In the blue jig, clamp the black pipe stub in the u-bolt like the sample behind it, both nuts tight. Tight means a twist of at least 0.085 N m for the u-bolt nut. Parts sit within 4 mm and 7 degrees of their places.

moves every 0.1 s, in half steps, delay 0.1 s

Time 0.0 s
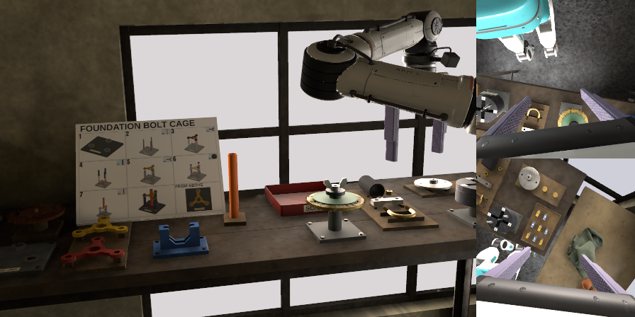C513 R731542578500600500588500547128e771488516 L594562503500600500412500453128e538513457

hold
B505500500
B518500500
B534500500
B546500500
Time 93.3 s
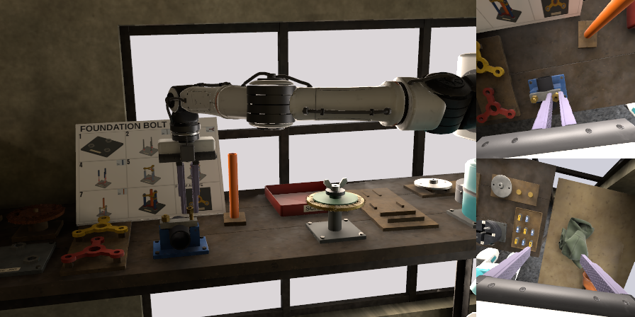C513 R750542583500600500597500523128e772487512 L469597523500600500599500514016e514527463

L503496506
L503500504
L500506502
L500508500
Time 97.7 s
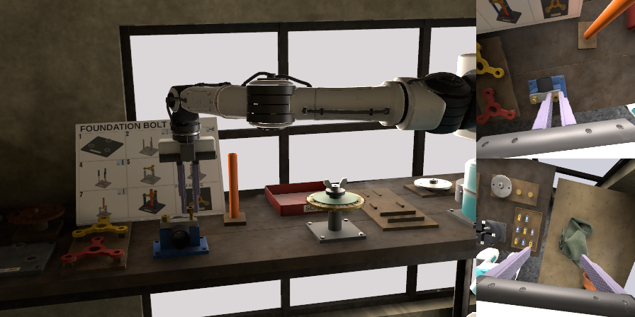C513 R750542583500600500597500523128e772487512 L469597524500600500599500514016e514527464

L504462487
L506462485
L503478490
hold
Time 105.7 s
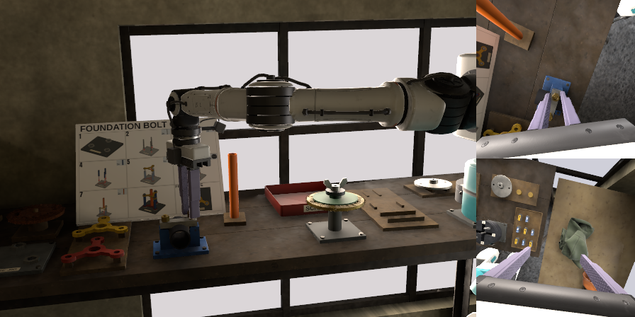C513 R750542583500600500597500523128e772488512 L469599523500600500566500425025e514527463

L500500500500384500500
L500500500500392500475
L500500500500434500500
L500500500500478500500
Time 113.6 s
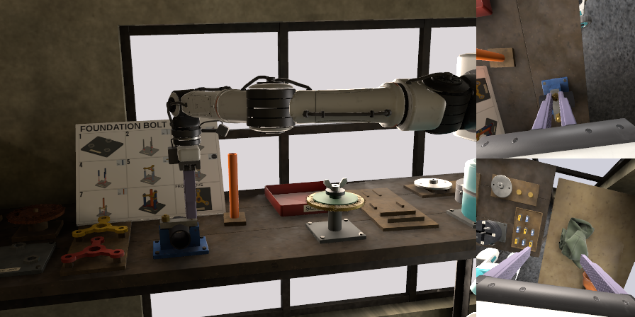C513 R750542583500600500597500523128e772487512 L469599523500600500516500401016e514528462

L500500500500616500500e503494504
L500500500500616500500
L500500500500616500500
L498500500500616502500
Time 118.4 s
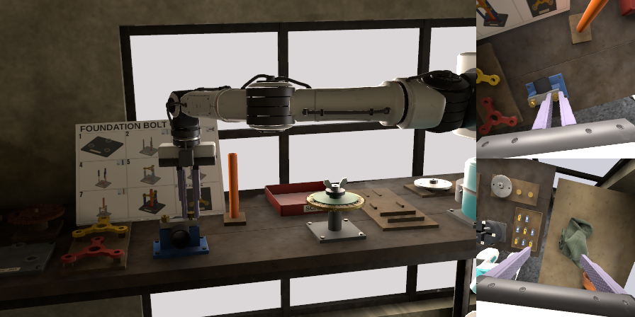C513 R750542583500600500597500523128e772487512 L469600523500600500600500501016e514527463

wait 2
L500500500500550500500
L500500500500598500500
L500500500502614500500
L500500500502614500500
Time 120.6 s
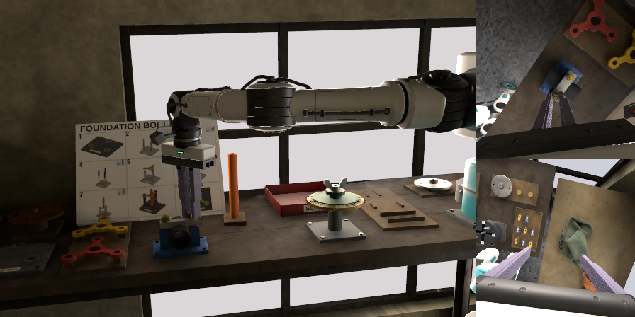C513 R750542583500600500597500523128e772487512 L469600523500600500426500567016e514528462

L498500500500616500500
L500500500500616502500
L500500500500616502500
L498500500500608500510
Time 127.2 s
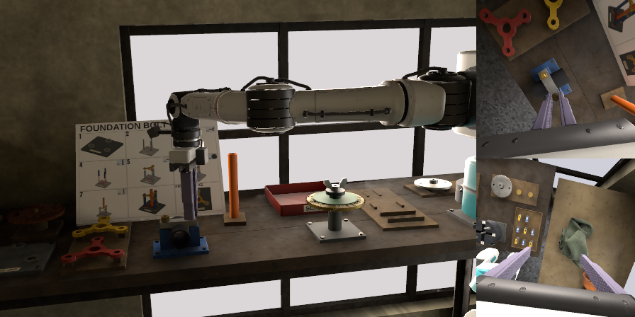C513 R750542583500600500597500523128e772487512 L469600523500600500531500595016e514528463

L500500500500524500500
hold
hold
hold
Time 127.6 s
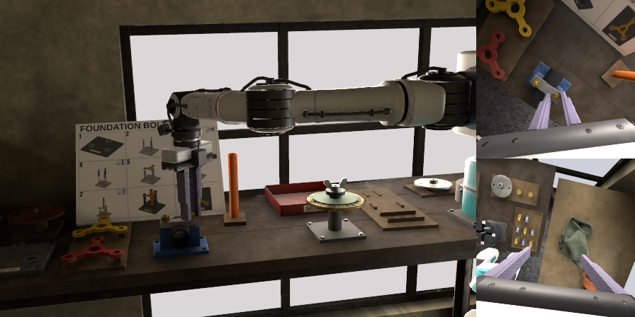C513 R750542583500600500597500523128e772487512 L469600523500600500558500581026e514528463

L500500500500490500500
L500500500500450500500
L500500500500408500500
L500500500500390500500
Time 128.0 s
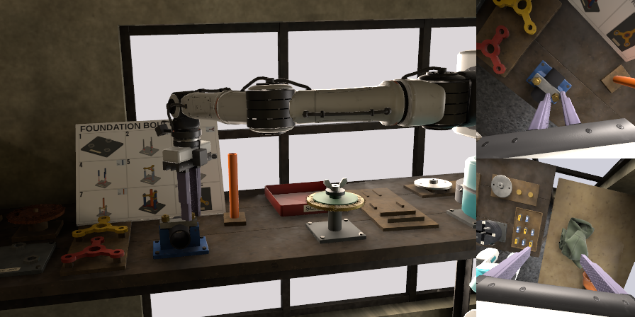C513 R750542583500600500597500523128e772487512 L469600523500600500544500590025e514528463

L500500500500386500500
L500500500500386500500
L498500500500386500500
L500500500500384500500
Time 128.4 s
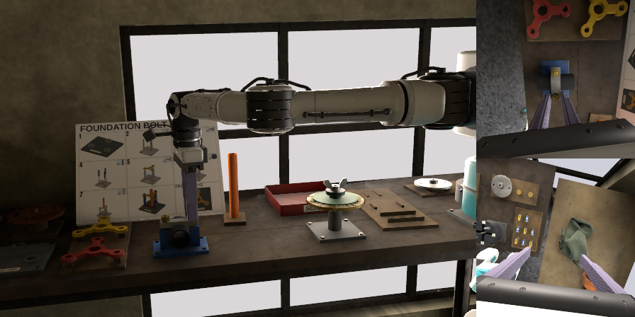C513 R750542583500600500597500523128e772487512 L469600523500600500461500592025e514529462

L500500500500384500500
Re500500498 L500500500500386500500e500492500
L500500500498386500500
L500498502500382500500
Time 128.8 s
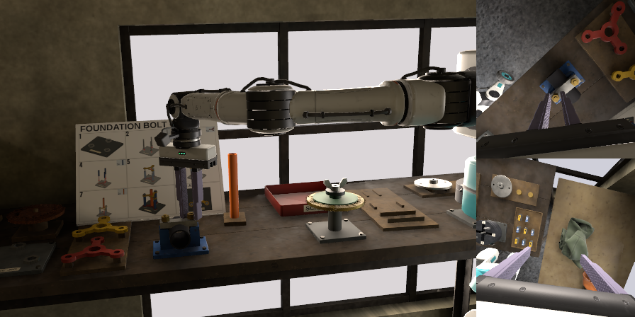C513 R750542583500600500597500523128e772487512 L469601523500600500405500531025e514528462

L500502498500382500500
L500502498500384500500
L500500500500386500500
L500500500500386500500
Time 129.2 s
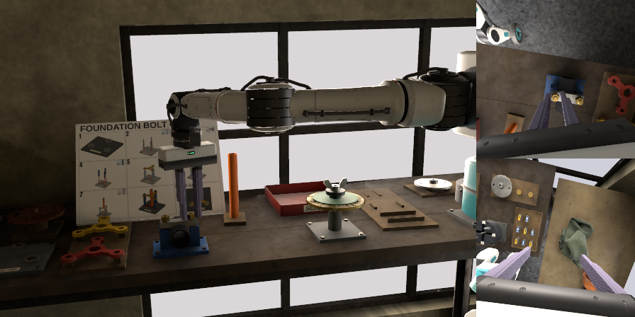C513 R750542583500600500597500523128e772487512 L469600523500600500416500445025e514528462

L500500500500386500500
L500500500500384500500
L500500502500384500500
L500500500500386500500
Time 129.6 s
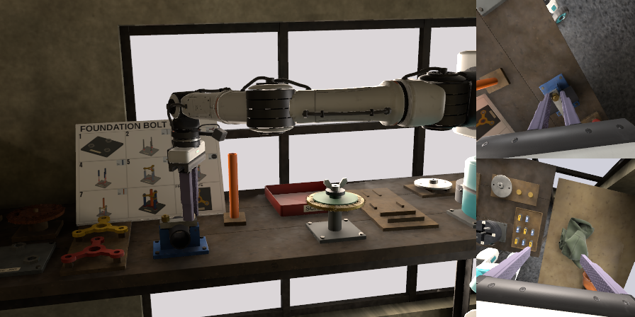C513 R750542583500600500597500523128e772487512 L469600523500600500488500401025e514528463

L500500500502386500500
L500500500502386500500
L500500500500386500500
L500500500500384500500
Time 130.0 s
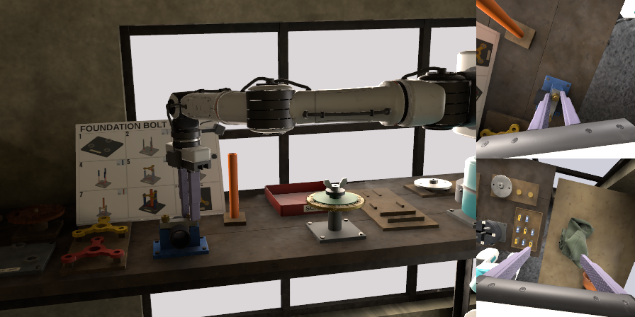C513 R750542583500600500597500523128e772487512 L469600523500600500560500420025e514529462

L500500500500392500475
L500498500500434500500
L500500500500478500500
hold
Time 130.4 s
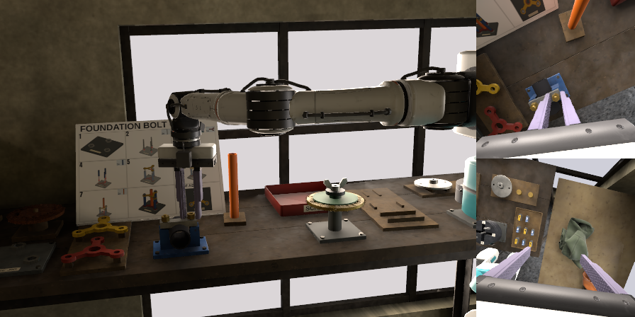C513 R750542583500600500597500523128e772487512 L469600523500600500599500490025e514529463

hold
hold
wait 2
L500500500500548500500
L500500500500598500500
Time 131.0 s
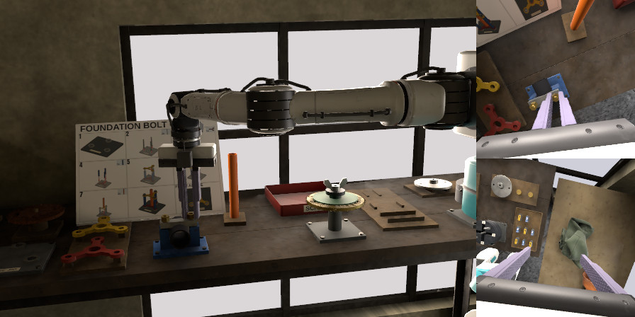C513 R750542583500600500597500523128e772487512 L469600523500600500600500491016e514529463

L500500500500614500500
L500500500500614500500
L500500500500616500500
L500500500500616500500
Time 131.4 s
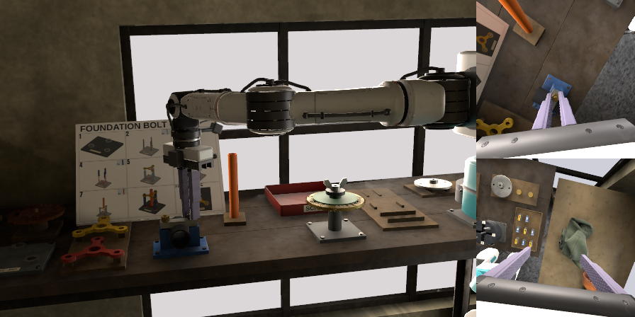C513 R750542583500600500597500523128e772487512 L469600523500600500563500423016e514529463

L500500500500616500500
L498500500500616502500
L498500500500616502500
L498500500500616500500
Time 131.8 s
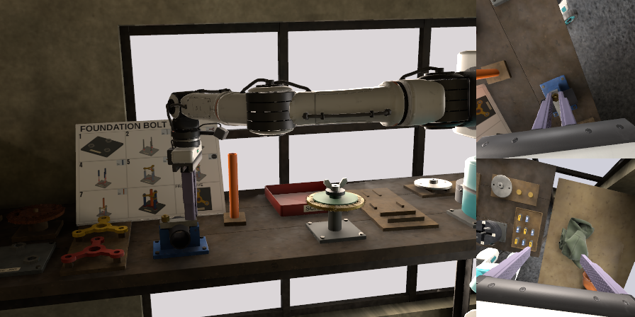C513 R750542583500600500597500523128e772487512 L469600523500600500480500402016e514529463

L498500500500616500500
L500500500500616502500
L500502500500616502500
L500500500500616500500
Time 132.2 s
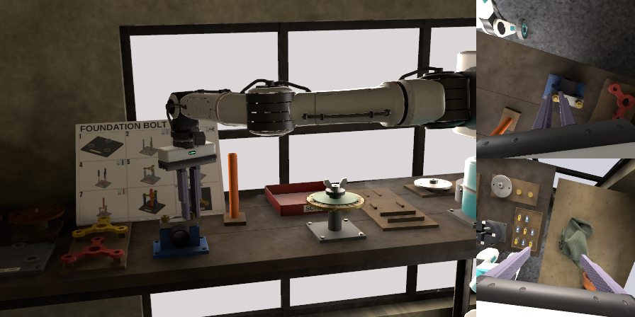C513 R750542583500600500597500523128e772487512 L469600523500600500412500453016e514530463

L498500500500616500500
L500500500500616500500
L500500500500616500500
L500500500500616500500e499494496
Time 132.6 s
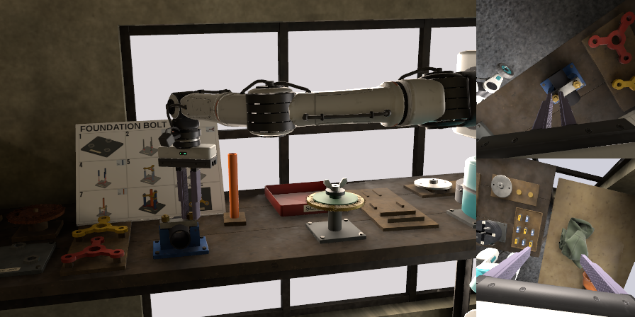C513 R750542583500600500597500523128e772487512 L469600523500600500407501538016e514530463

L500500500502616500500
L500500500502616500500
L500500500500616500500
L500500502500616500500
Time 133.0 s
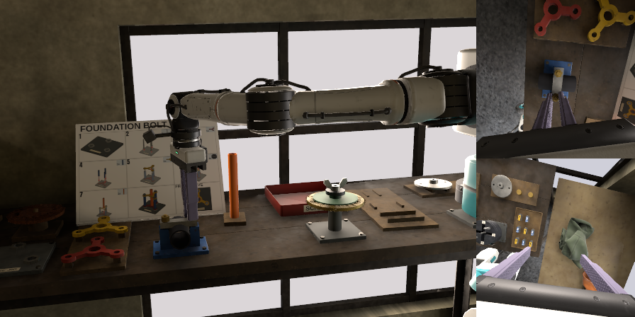C513 R750542583500600500597500523128e773486512 L469600523500600500470500595016e514529462

L500500502500614500500
L500500500500608500500
L500500500500568500500
L500500502500526500500
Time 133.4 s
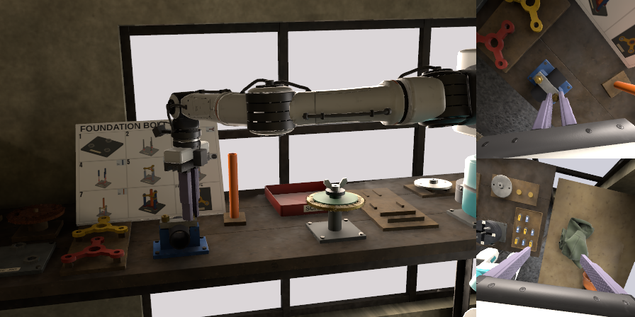C513 R750542583500600500597500523128e773486512 L469601523500600500551500586018e514529463

hold
hold
L500500502502502500511
hold
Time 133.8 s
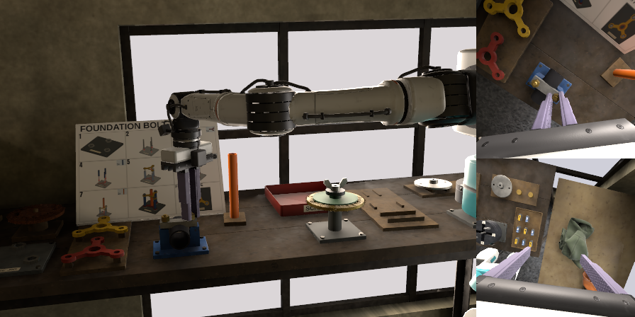C513 R750542583500600500597500523128e773486512 L469601523500600500560500580018e514529463

hold
L500500502500502500500
hold
L500500498
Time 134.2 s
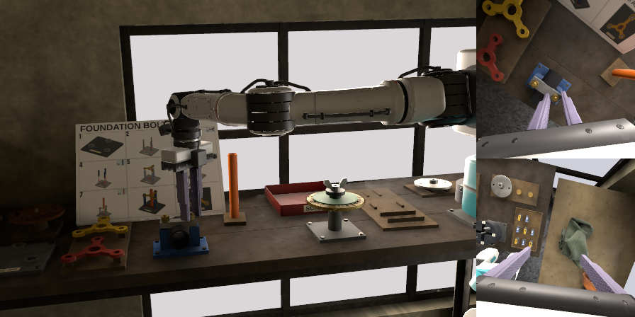C513 R750542583500600500597500523128e773486512 L469601523500600500561500579029e514529463

hold
hold
hold
L500490498
L502474498500500500521
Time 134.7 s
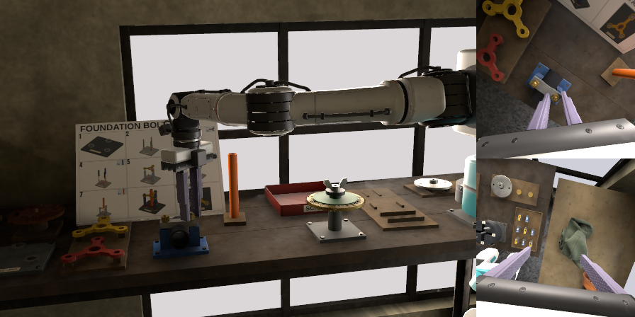C513 R750542583500600500597500523128e773486512 L469601523500600500561500579029e514529463

L504450499
L510432499
L523428495
L533436489
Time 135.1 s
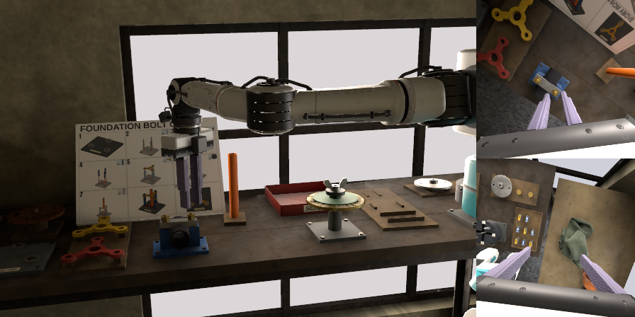C513 R750542583500600500597500523128e773486512 L470590523500600500561500579032e514528461

L529454490
L519472495
L510488499
hold
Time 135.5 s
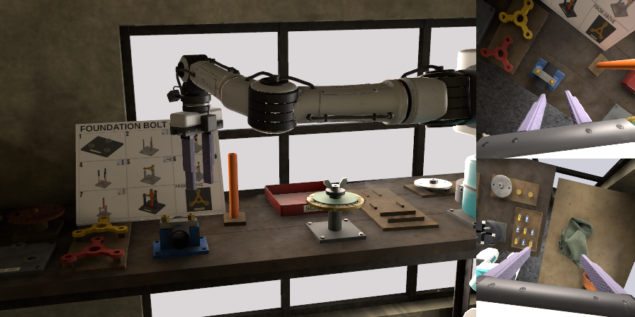C513 R750542583500600500597500523128e773486512 L476580521499600500561500579050e514527458

hold
hold
hold
hold
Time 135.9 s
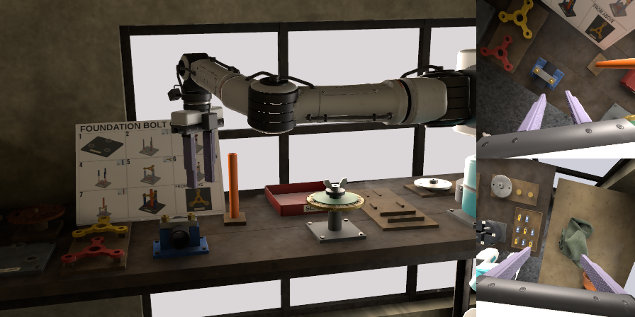C513 R750542583500600500597500523128e773486512 L476579521500600500561500579050e514527458

hold
hold
hold
hold
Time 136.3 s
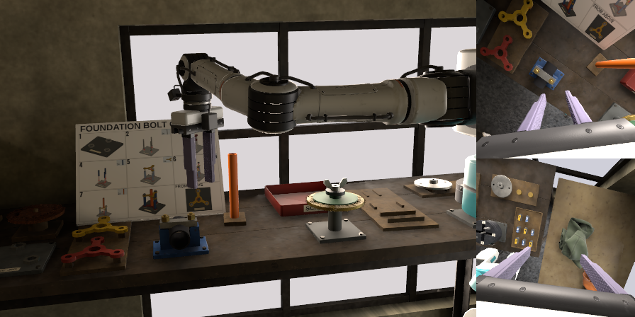C513 R750542583500600500597500523128e773486512 L477579521500600500561500579050e514527458

done
